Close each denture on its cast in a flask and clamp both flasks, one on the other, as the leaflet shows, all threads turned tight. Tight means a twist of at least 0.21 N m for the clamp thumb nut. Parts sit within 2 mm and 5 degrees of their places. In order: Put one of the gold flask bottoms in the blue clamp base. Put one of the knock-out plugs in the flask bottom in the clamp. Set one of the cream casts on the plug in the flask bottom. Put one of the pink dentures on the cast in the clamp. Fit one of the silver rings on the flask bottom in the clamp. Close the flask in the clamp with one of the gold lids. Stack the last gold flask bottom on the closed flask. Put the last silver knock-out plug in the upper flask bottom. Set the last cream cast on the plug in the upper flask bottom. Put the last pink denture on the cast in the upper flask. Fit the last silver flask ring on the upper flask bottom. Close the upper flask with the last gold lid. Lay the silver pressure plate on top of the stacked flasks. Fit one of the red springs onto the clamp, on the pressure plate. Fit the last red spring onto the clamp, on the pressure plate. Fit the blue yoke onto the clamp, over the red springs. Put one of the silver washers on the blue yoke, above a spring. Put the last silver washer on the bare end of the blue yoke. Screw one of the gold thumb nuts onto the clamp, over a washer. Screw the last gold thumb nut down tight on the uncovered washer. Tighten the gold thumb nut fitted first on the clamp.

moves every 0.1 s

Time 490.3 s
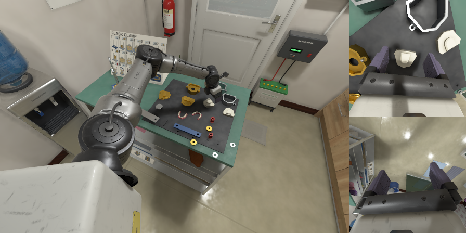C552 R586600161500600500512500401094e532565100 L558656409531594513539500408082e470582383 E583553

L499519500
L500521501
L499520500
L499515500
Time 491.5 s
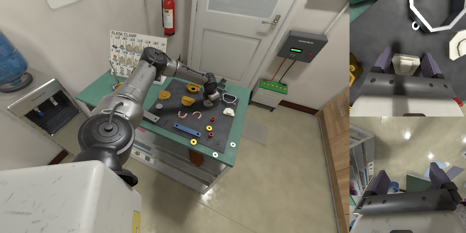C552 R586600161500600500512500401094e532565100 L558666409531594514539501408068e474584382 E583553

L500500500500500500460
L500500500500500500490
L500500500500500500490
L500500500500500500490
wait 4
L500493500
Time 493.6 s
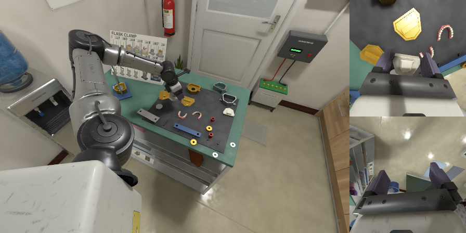C552 R586600161500600500512500401094e532565100 L500646404532594514540500408067e420565375 E583553

L436493495e452483470
L437494495e455487468
L437495495e457488465
L438494495e460489463
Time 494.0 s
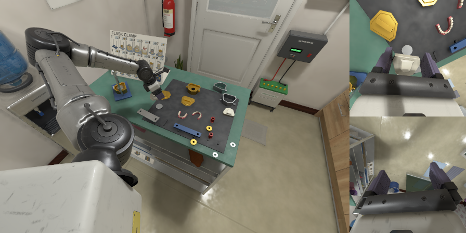C552 R586600161500600500512500401094e532565100 L472643402532594514539500408067e400558361 E583553

L437494495e461493460
L437494495e464497459
L437495495e472492462
L440495496e484477469
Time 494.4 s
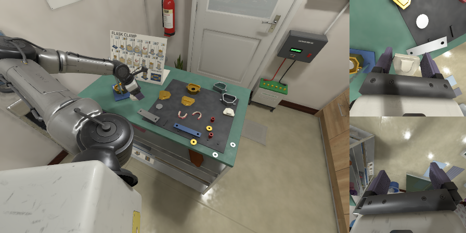C552 R586600161500600500512500401094e532565100 L449642400532594513539500408067e385556344 E583553

L442495497e501459483
L443494499e515450495
L443494501e519457501
L441495504e514473501
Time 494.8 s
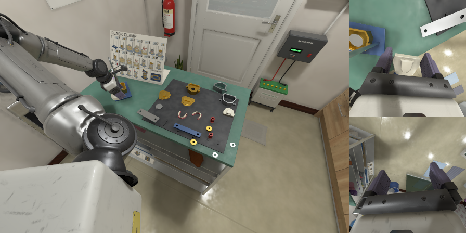C552 R586600161500600500512500401094e532565100 L423639399532594513540500408067e388538339 E583553

L439496507e506488500
L440498514e497506500
L443500522e488524499
L459505535e486541505
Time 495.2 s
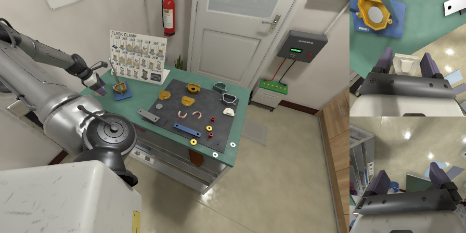C552 R586600161500600500512500401094e532565100 L395638407532594513540500408067e387540339 E583553

L480511549e494551519
L501514556e506551530
L515515555e515548534
L525515545e520536531
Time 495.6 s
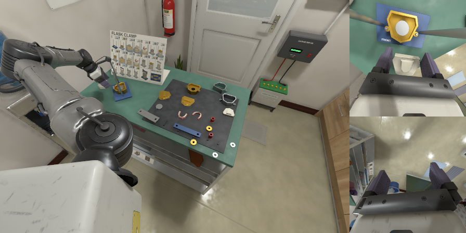C552 R586600161500600500512500401094e532565100 L394643427532594513539499408067e388562349 E583553

L533514535e519528524
L537513526e517521520
L538515519e517514517
L527516512e514510513
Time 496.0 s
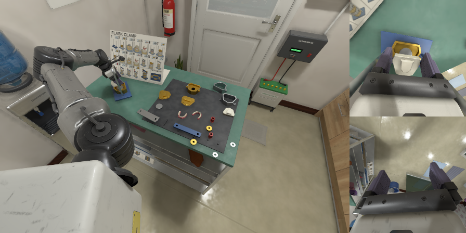C552 R586600161500600500512500401094e532565100 L409649439531594513540500408067e396571359 E583553

L513516505
L502511501
L500505500
hold
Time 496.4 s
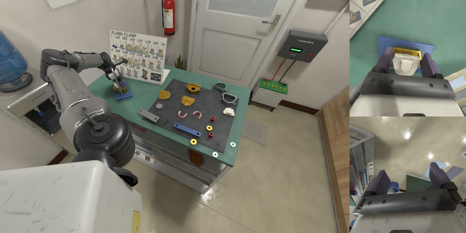C552 R586599161500600500512500401094e532565100 L412654440531594514540500408067e399574361 E583553

hold
hold
hold
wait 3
L500502500
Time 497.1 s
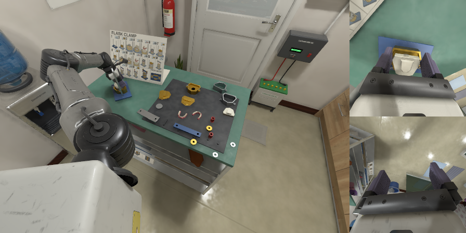C552 R586599161500600500512500401094e532565100 L412654440531594514539500408067e399574361 E583553

L499504501e500506499
L499506501e498512497
L500508500
L500508500
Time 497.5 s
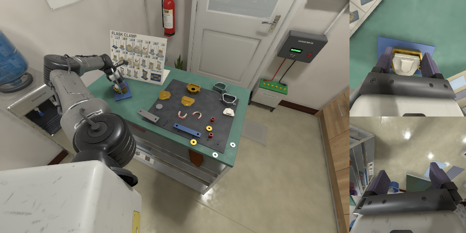C552 R586600161500600500512500401094e532565100 L412657440532594513540500408067e398579360 E583553

L499505500
L500503500
L500501500
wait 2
L500501500500500500510
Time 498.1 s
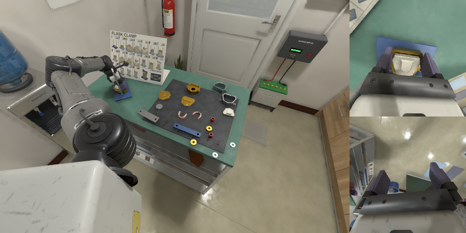C552 R586600161500600500512500401094e532565100 L412659440531594514540500408067e398580360 E583553

L500501500500500500507
hold
hold
hold
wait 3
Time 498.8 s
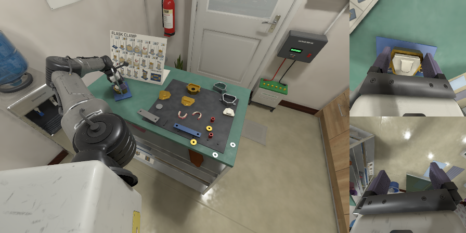C552 R586600161500600500512500401094e532565100 L412659440531594514540500408074e399580361 E583553

L500493500
L500486500
L496479498
L490476496
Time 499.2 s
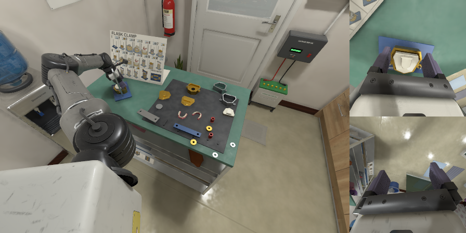C552 R586600161500600500512500401094e532565100 L411654440531594514539500408074e397576359 E583553

L477479490
L467485485
L461489482e483495482
L461490481500501499500e485494483
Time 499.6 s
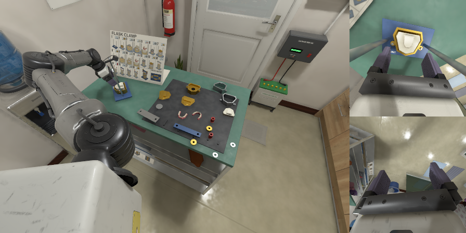C552 R586600161500600500512500401094e532565100 L399646434531594514540500408074e390572353 E583553

L466488474500504500500
L473487466500509500493
L487487457500515500500e479480468
L501488453500519500500e490458476
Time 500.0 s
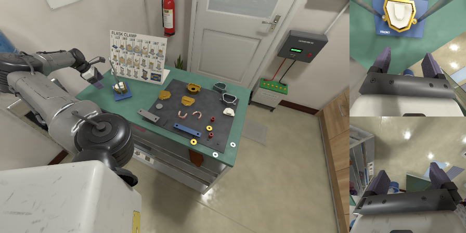C552 R586600161500600500512500401094e532565100 L387640420533594510527501404074e382565341 E583553

L515489450500523500500e506437489
L525491448499526500500e519432498
L536493451499528501500e523444503
L546497457499531501500e521460504
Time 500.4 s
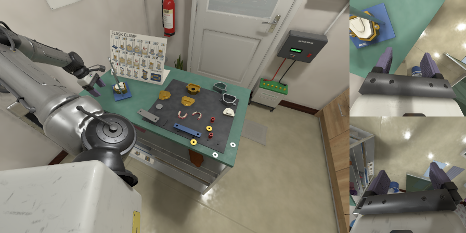C552 R586600161500600500512500401094e532565100 L395637401533594499496501400067e387539338 E583553

L553500466499532500500e519475508
L557502474499532500500e519484513
L559504480500531500500e521489519
L560505484500530500500e525493524
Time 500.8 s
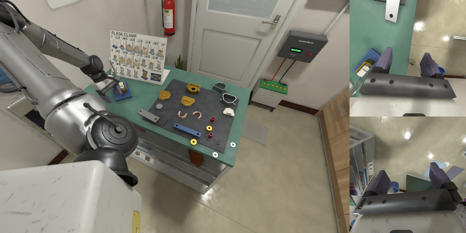C552 R586600161500600500512500401094e532565100 L421637387527595483446501416067e396531343 E583553

L561506488500530500500e528497528
L561506491500529500500e531501530
L561507493500529500500e532504531
L560508494500528500500e535508532
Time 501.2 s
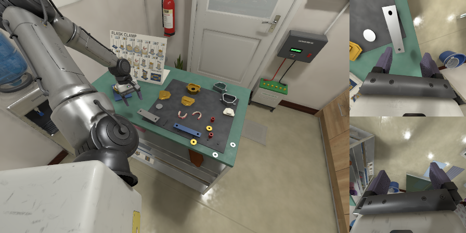C552 R586600161500600500512500401094e532565100 L447640382517595473415500448067e409530356 E583553

L560508496500527500500
L560508498500527500500
L560508499501527500500
L560508499501527500500
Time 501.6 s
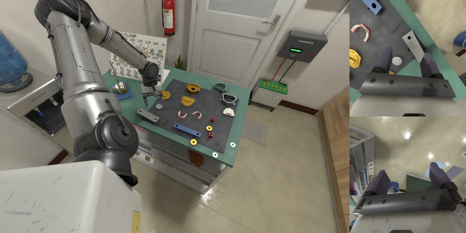C552 R586600161500600500512500401094e532565100 L473643381504595469401500486067e425537369 E583553

L560508499501527500500
L560508499500527500500
L559508499500527500500
L558509500501526499500
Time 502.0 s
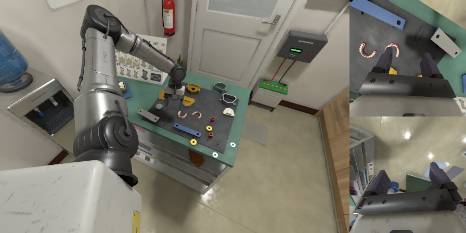C552 R586600161500600500512500401094e532565100 L499647380491595470404500528067e440553379 E583553

L555509500501525499500
L552510499501523500500
L547512499501521500500
L540515500500518499500
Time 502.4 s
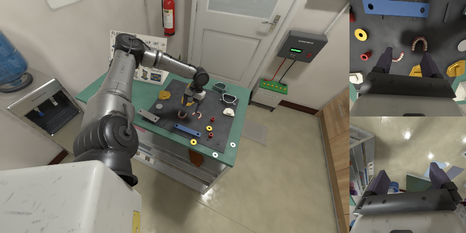C552 R586600161500600500512500401094e532565100 L522651380482595476419500559067e455575384 E583553

L526516500500512499500
L512515500501506500500
L503510501
L500504501500500500500
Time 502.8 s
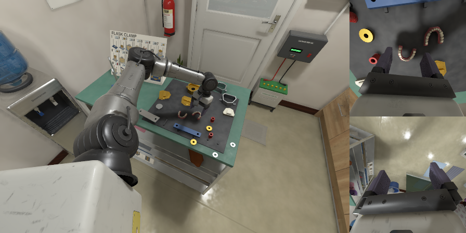C552 R586600161500600500512500401094e532565100 L529656380480596479427500568067e462584383 E583553

hold
hold
hold
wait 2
L499505500500504500500
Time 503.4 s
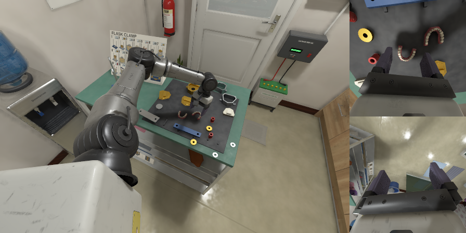C552 R586600161500600500512500401094e532565100 L529657380480596478427500568067e462584383 E583553

L498511500500508500500
L499518499500506500500
L499521500
L500520500500501500500
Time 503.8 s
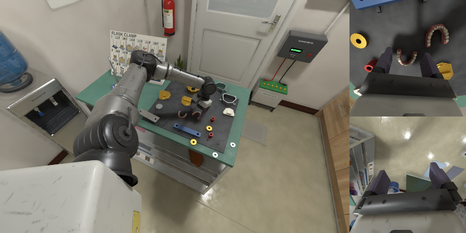C552 R586600161500600500512500401094e532565100 L529664380478596480432500573067e464587383 E583553

L500516500
L500509500
L500503500
hold
L500500500500500500480
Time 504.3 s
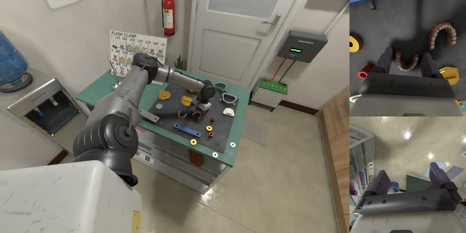C552 R586600161500600500512500401094e532565100 L529668380478596480433500574067e465590382 E583553

hold
hold
hold
hold
hold
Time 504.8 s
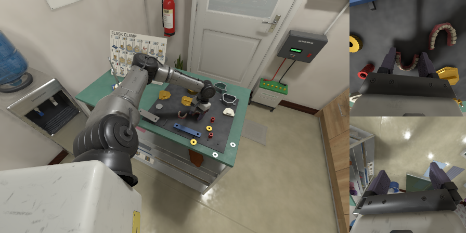C552 R586600161500600500512500401094e532565100 L529668380478596480433500574053e465590382 E583553

hold
hold
L500499500500500500494
hold
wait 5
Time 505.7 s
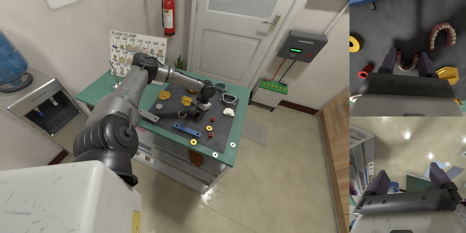C552 R586600161500600500512500401094e532565100 L528668380478596480433500574052e465590382 E583553

L500494500
L500485500
L499471501500499500500
L495461501500497500500
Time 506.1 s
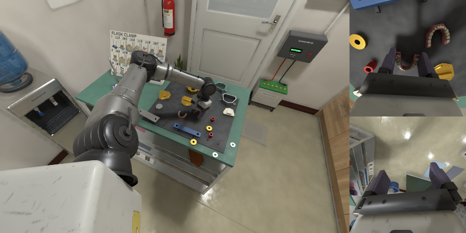C552 R586600161500600500512500401094e532565100 L528661380478596480432500573052e463586383 E583553

L488456501500493500500
L481456501500489500500
L470460502499483500500
L461466503499477500500
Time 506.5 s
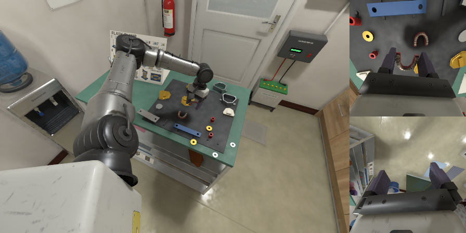C552 R586600161500600500512500401094e532565100 L520643381482596477421500561052e452570383 E583553

L452474504499472500500
L446482504500468500500e458445481
L442489505500466500500
L440493505499465500500
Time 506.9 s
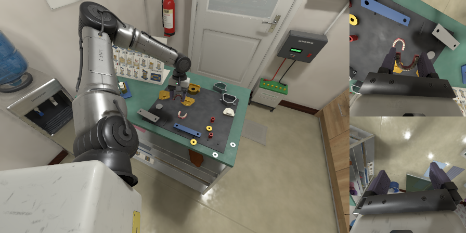C552 R586600161500600500512500401094e532565100 L498634382495596472402500520052e434546376 E583553

L439494506499464500500
L439494506500464500500
L439494506500465501500
L439495507500465501500
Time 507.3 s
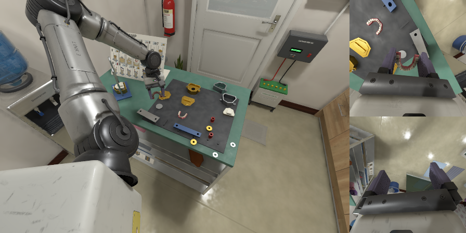C552 R586600161500600500512500401094e532565100 L472632385510596472406500467052e418533363 E583553

L439495507500465500500e468483468
L439495507500465500500e470486468
L440494508500465500500e472490468
L440495509500465500500e474494470
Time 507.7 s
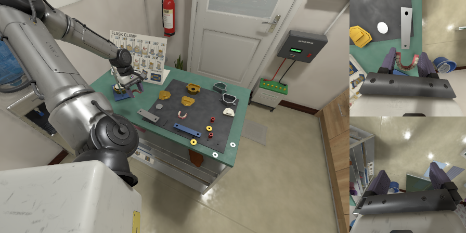C552 R586600161500600500512500401094e532565100 L445630389523595481436501423052e404527349 E583553

L439496510500465501500e477497473
L439498512499464500500e487495481
L439499515500464500500e498493491
L440500519500465501500e501497497
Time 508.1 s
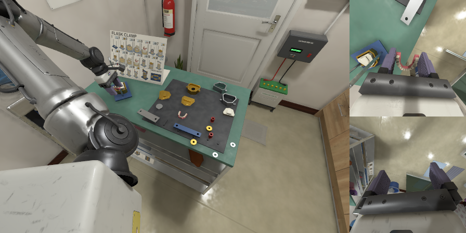C552 R586600161500600500512500401094e532565100 L419629394530595495485500401052e397525340 E583553

L442503524500466501500e492510498
L446508529500468500500e483524499
L459515538500474500500e480539506
L475522547500482501500e483551515
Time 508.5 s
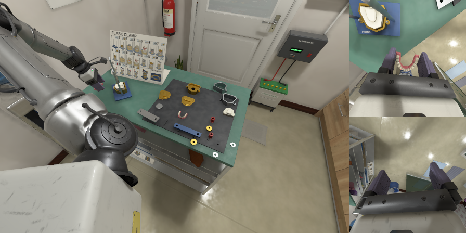C552 R586600161500600500512500401094e532565100 L396632407529595509532499405052e391535341 E583553

L493528552501490501500e491557522
L507529552501497501500e499561526
L517528548e509556529
L523525543e517546528
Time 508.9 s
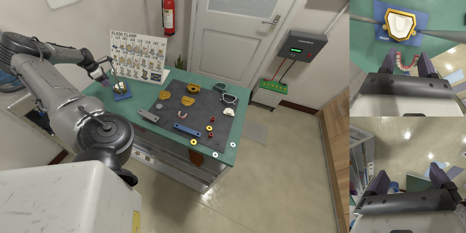C552 R586600161500600500512500401094e532565100 L396644428528595511540499408052e390560351 E583553

L530519534e519532524
L534515524e519518520
L527512514e513512514
L515511507e505513505
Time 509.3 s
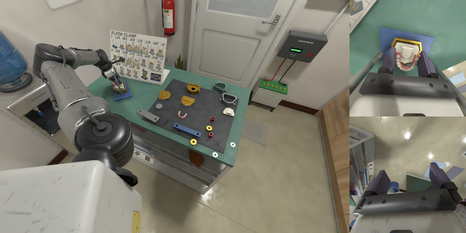C552 R586600161500600500512500401094e532565100 L408651439527596512540500408052e398570360 E583553

L505507502e500510500
hold
hold
hold
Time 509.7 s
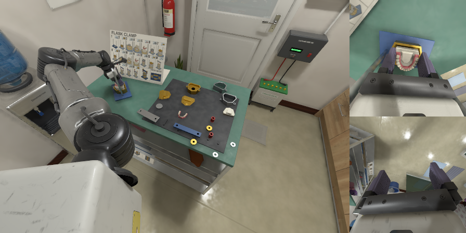C552 R586599161500600500512500401094e532565100 L409652439527596512539500408052e398572360 E583553

hold
hold
hold
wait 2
L499502500
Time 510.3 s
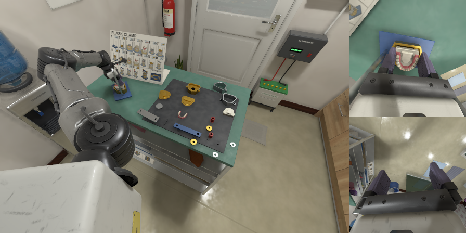C552 R586599161500600500512500401094e532565100 L410652439527596512539500408052e398572360 E583553

L498504500
L499505500
L499505500
L500505500
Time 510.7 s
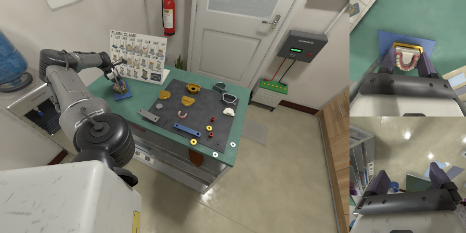C552 R586599161500600500512500401094e532565100 L409654439527596512539500408052e398574360 E583553

L500505500
L501503500
L502502501
hold
